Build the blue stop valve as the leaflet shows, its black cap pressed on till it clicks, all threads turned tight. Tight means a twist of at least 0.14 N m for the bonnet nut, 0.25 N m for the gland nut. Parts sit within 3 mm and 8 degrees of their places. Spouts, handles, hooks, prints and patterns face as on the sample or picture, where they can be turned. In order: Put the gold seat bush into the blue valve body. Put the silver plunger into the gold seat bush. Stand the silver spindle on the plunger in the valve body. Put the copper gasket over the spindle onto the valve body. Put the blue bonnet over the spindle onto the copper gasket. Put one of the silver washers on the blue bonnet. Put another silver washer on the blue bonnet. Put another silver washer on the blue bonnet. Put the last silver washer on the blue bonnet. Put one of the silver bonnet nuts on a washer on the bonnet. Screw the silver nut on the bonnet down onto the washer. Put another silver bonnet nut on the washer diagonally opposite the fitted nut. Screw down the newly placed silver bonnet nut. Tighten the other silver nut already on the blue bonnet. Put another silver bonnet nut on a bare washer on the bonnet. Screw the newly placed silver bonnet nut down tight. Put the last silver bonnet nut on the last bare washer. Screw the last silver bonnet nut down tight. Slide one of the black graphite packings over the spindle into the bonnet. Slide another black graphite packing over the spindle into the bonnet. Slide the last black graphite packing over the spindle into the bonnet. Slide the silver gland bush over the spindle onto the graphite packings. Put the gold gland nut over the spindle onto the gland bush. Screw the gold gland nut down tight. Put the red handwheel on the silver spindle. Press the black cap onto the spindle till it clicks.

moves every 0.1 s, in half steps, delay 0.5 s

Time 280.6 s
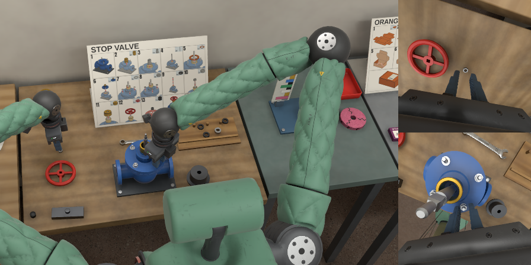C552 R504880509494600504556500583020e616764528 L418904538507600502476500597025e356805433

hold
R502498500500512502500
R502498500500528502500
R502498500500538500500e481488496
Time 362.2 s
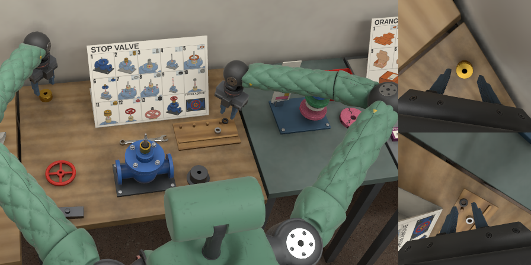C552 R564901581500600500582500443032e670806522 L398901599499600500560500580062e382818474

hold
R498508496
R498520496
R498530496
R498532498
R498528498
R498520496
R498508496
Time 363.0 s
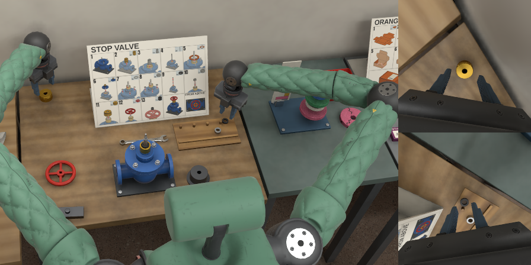C552 R564904581500600500582500443032e670807523 L397901599499600500560500580062e382818474

hold
hold
R500496498500502500483
hold
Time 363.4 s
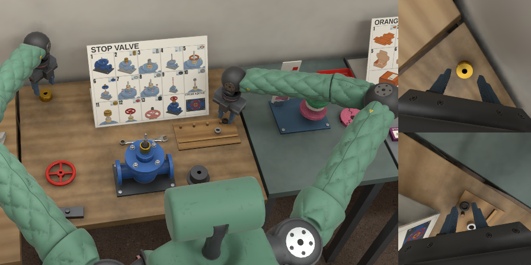C552 R564910581500600500582500443032e669810524 L398901599499600500560500580062e382818474

R500498498500500500500
hold
hold
R500496498500500500492
hold
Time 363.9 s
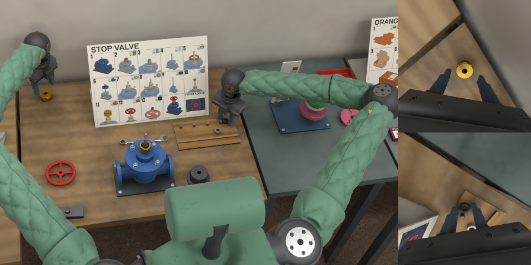C552 R564911581500600500582500442022e669810524 L398901599499600500560500580062e382818474

hold
R498482498
R498468496
R491450489e485482506
R481440480e483476506
R464432468e477472509
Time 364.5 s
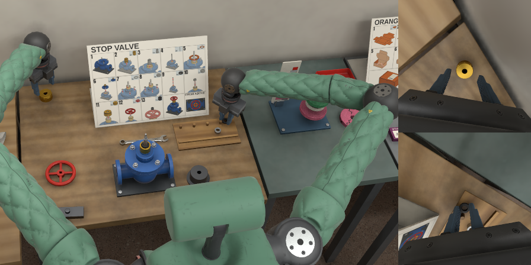C552 R564910581500600500582500443021e669810524 L398901599499600500560500580062e382818474

R452432456e473472512
R438430443e462468517
R429424437e458462518
R422420427
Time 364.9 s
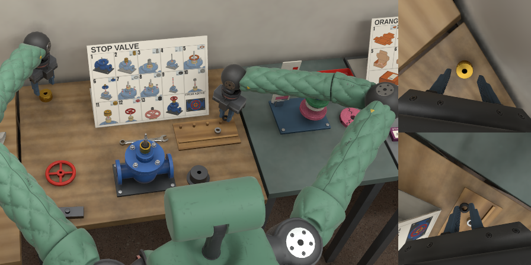C552 R561901579500600500582500442021e669806523 L398901599499600500560500580062e382818474

R418418424
R413418422
R415420422e432452521
R415420422e428448519
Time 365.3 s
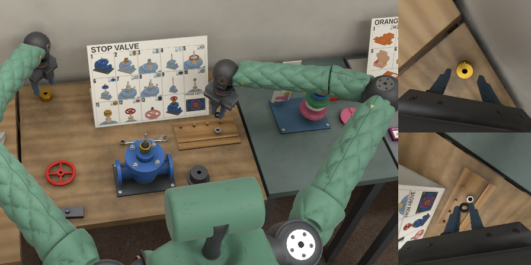C552 R550888569500600500582500443021e664799524 L397901599499600500560500580062e382818474

R416418424e425446516
R418420424
R417420422
R420422426
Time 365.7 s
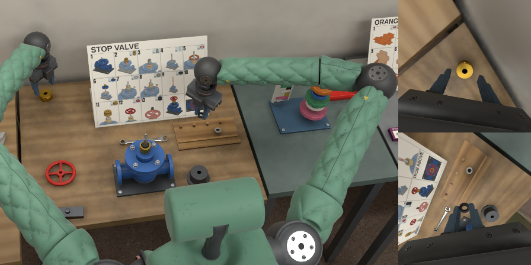C552 R531870551500600500582500442021e654789526 L397901599499600500560500580062e382818474

R420424426
R425430431e420454502
R431438436
R445454447
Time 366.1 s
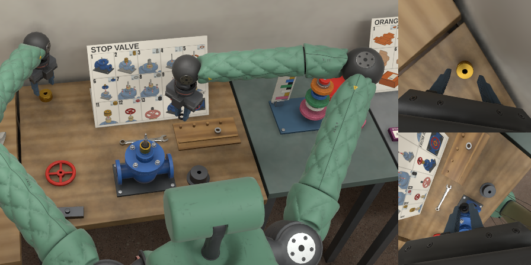C552 R516856538500600500582500443021e640777528 L397901599500600500560500580062e382818474

R456468455
R468488468
R479506478
R491516489
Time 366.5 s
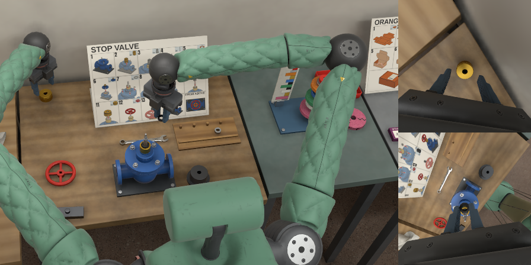C552 R501842524500600500582500442021e625765527 L397901599500600500560500580062e382818474

R499520494
R504512498
hold
hold
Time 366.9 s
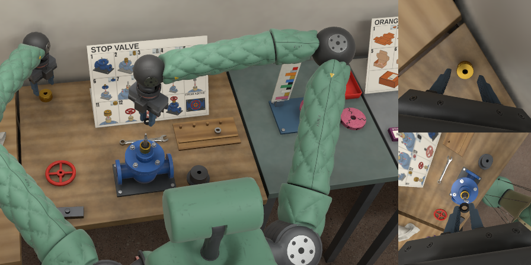C552 R492840516500600500582500443021e617762527 L397901599500600500560500580062e382818475

hold
hold
R504498499
R506498499
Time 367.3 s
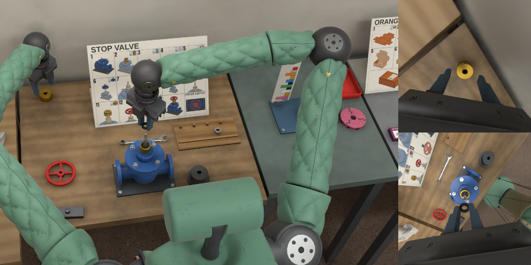C552 R492842516500600500582500443021e616763528 L397901599500600500560500580062e382818474

hold
hold
hold
hold
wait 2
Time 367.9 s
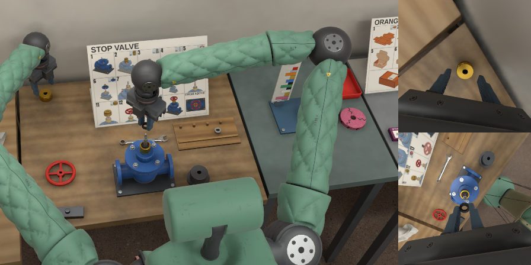C552 R493842516500600500582500443021e616763528 L397901599500600500560500580062e382818474

R504512498
R504526498
R502536498
R502538498
R502536498
R502532498e488518514
R504530498
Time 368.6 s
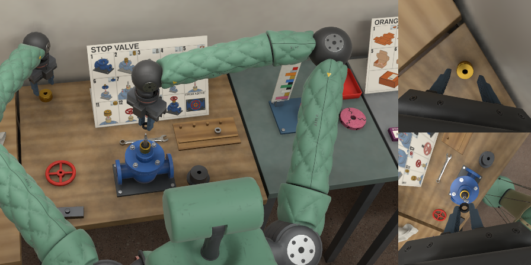C552 R493845516500600500582500443021e616764528 L397901599500600500560500580062e382818474

R504530498
R504534499
R502540500
R502536498
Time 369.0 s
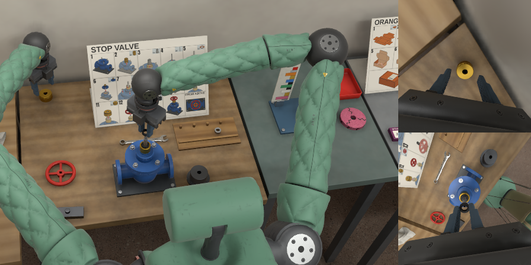C552 R493852516500600500582500442021e614767530 L397901599500600500560500580062e382818474

R502526498
R502520498
R504516498
R504516498
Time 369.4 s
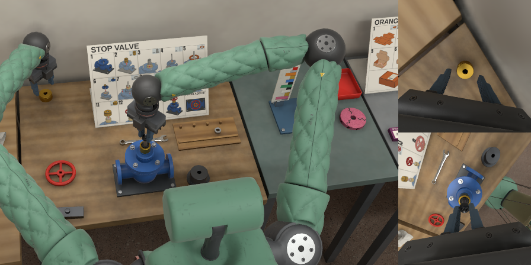C552 R493860516500600500582500443021e613770532 L397901599500600500560500580062e382818474

R502516500
R502518500
R502520500
R502518500
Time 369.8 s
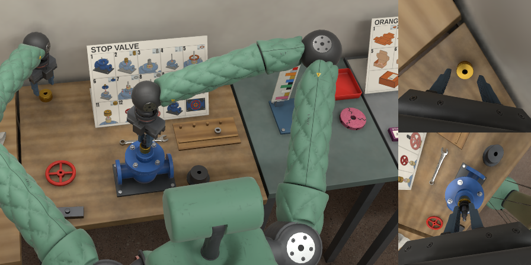C552 R493864516500600500582500443021e612771533 L397901599500600500560500580062e382818474

hold
hold
hold
hold
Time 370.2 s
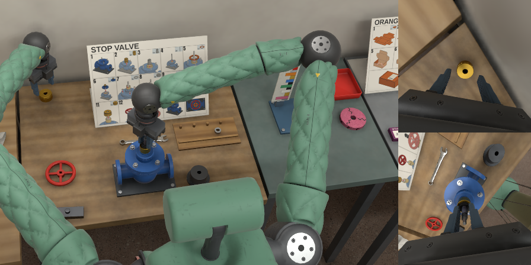C552 R493866516500600500582500443021e612773534 L397901599500600500560500580062e382818475

hold
R502504498500500500511
R502500498
R502498498
L502494498
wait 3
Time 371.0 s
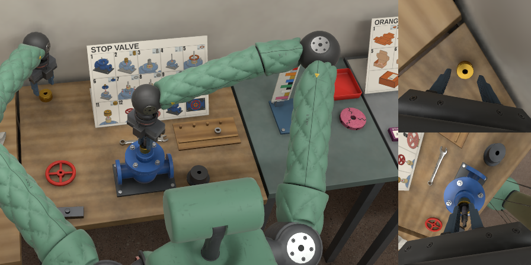C552 R493866516500600500582500443021e612773534 L397901599500600500560500580062e382818475

hold
R502478498
R504456498
R504434499e509480489
R504430499
R511434507500496500500
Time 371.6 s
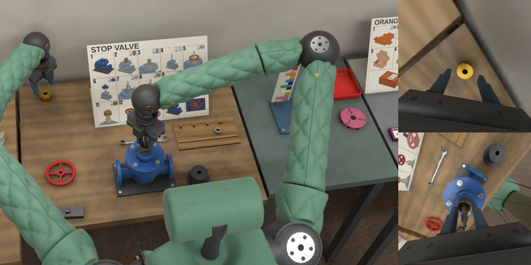C552 R493866516500600500582500443032e611773534 L397901599500600500560500580062e382818474

R522454513500492500500
R538480527500488500500
R551508538500486500500
R567532550500486500500
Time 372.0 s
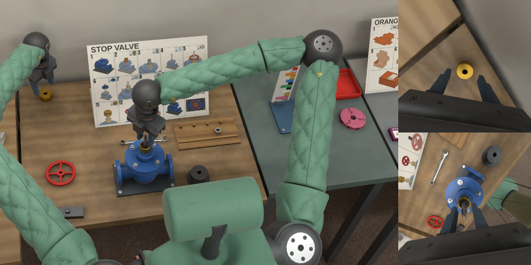C552 R493857516500600500582500443032e614767531 L397901599500600500560500580062e382818474

R576544557500486500500e568554507
R585554564500484500500e573556503
R587558567500482500500
R590562569502482500500
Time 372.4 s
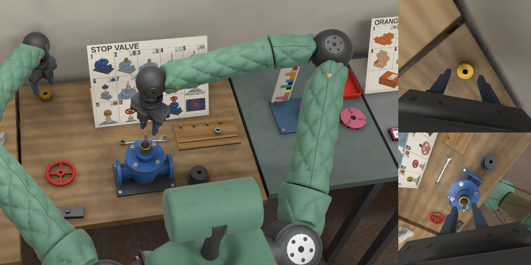C552 R498850520500600500585500448032e623769530 L397901599500600500560500580062e382818475

R590564569502480500500
R592564569500480500500e569564491
R592564571500480500500e563562490
R590562569502482500500e555558489
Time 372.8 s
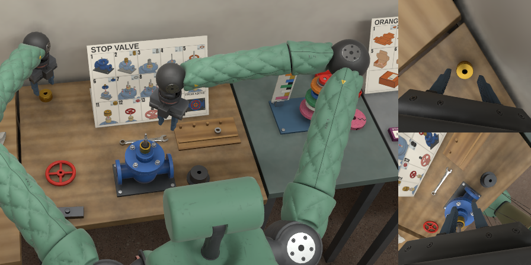C552 R514860533500600500591500458032e639780530 L397901599500600500560500580062e382818474

R585562566502484500500e547556490
R578562560502484500500e537550491
R572560555500484500500e531544492
R558554545500484500500
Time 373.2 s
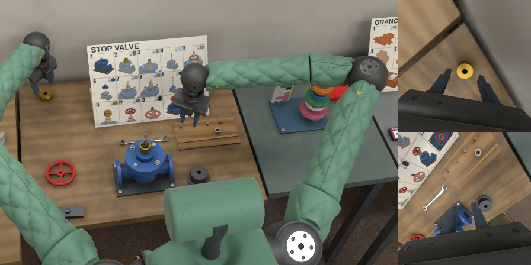C552 R534876550500600499596500473032e656792527 L397901599499600500560500580062e382818474

R542550531502486500500
R522542517502492500500
R509534507
R500520500
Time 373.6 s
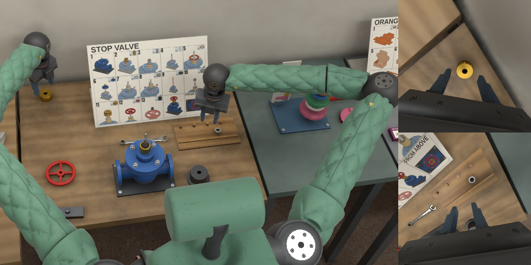C552 R551889563500600500599500484032e667802523 L397901599499600500560500580062e382818474

hold
hold
hold
R500496498
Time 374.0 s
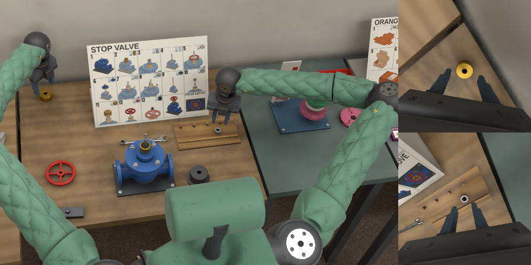C552 R557898568499600500600500491032e670807522 L398901599499600500560500580062e382818474

hold
R498496498
R496496497
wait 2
R500496498
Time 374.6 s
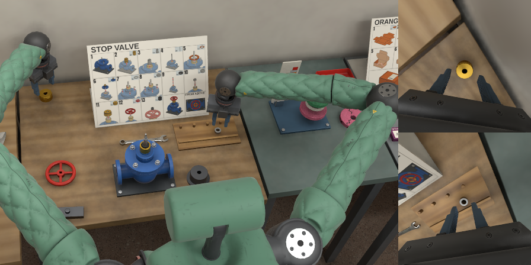C552 R557900568500600500600500491032e670808522 L397901599499600500560500580062e382818474

hold
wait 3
R498510498
R498522498
R500536498
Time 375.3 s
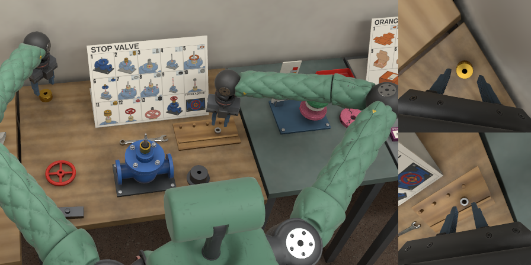C552 R557900568500600500600500491032e670808523 L397901599499600500560500580062e382818474

R500538498e476516519
R500532498
R498520498
R499510496
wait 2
